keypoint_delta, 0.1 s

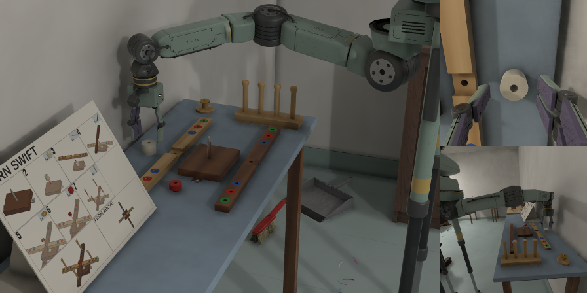R -204 841 1800, 0 100 0, -93 0 37, 60. Base. Camera 898, 0 44 90, 100 1 0

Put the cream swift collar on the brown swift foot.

R500505500499500500499500500 B500500500
